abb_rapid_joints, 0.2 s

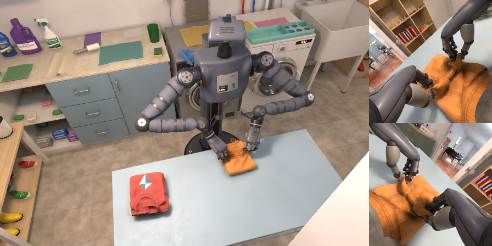R joints 48 60 -82 140 17 -58 68, 384 -111 49, 8 17 -98, 89 43 15, 6, tips 16 37 124, 21 58 126, 4 58 126, -12 57 122, -28 58 110. L joints 47 42 -80 135 17 -68 65, 388 26 49, 7 -18 -98, -86 49 -15, 2, tips 17 -41 123, 22 -58 126, 4 -59 126, -12 -54 122, -28 -55 109. Torso joints 670. Base. Camera 1121 -456 1237, -65 13 -75, 26 96 -6
T_ROB_R: MoveAbsJ [48.0,60.2,-82.1,139.6,17.1,-57.5,67.6], vmax, fine, tool0;
T_ROB_R: g_MoveTo 5.7;
T_ROB_R: Set_thumb [15.7,37.2,124.4];
T_ROB_R: Set_index [21.1,58.2,125.8];
T_ROB_R: Set_middle [4.1,57.5,125.8];
T_ROB_R: Set_ring [-12.3,56.6,121.5];
T_ROB_R: Set_little [-28.0,58.1,109.6];
T_ROB_L: MoveAbsJ [46.6,42.3,-79.8,134.6,17.0,-67.9,64.5], vmax, fine, tool0;
T_ROB_L: g_MoveTo 2.3;
T_ROB_L: Set_thumb [16.6,-41.2,122.7];
T_ROB_L: Set_index [21.5,-58.5,125.6];
T_ROB_L: Set_middle [4.3,-58.5,125.5];
T_ROB_L: Set_ring [-12.3,-54.1,121.6];
T_ROB_L: Set_little [-27.9,-55.3,109.4];
Set_torso [670.4];
Set_base [0.0,0.0,0.0];

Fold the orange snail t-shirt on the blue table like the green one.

T_ROB_R: MoveAbsJ [50.9,59.0,-83.4,139.8,20.8,-60.8,67.4], vmax, fine, tool0;
T_ROB_R: g_MoveTo 14.3;
T_ROB_R: Set_thumb [14.0,31.8,124.0];
T_ROB_R: Set_index [21.0,60.7,125.2];
T_ROB_R: Set_middle [4.0,60.8,124.9];
T_ROB_R: Set_ring [-12.3,60.4,121.7];
T_ROB_R: Set_little [-27.9,62.2,109.5];
T_ROB_L: MoveAbsJ [48.1,40.8,-79.7,134.4,20.0,-71.5,64.1], vmax, fine, tool0;
T_ROB_L: g_MoveTo 13.4;
T_ROB_L: Set_thumb [14.6,-31.2,124.7];
T_ROB_L: Set_index [20.5,-61.5,125.6];
T_ROB_L: Set_middle [4.3,-61.5,125.5];
T_ROB_L: Set_ring [-12.3,-62.1,121.6];
T_ROB_L: Set_little [-26.9,-62.3,109.4];
